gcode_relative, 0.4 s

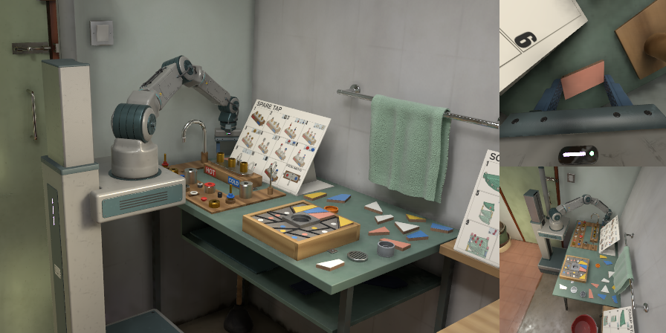R 651 312 18, 1 0 -100, -86 52 -1, 67. Base. Camera -771 -1617 717, 60 75 -29, 79 -62 3

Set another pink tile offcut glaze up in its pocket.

G91 G1 X0.1 Y0.4 Z6.6 A-0.1 B0.1 C0.0 S63.1
